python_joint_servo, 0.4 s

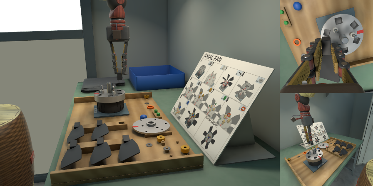R joints -12 8 24 90 -2 59 120, 577 107 202, -1 -3 -100, -95 30 0, 19. Torso joints 146. Base. Camera 416 -909 387, 23 93 -28, 97 -24 -3
arm.servo_j([-0.205, 0.136, 0.426, 1.568, -0.030, 1.025, 2.093])
arm.gripper.move(0.019)
torso.move(0.146)
base.move(0.000, 0.000, 0.000)

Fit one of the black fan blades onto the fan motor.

arm.servo_j([-0.258, 0.185, 0.448, 1.545, -0.004, 0.972, 2.844])
arm.gripper.move(0.012)
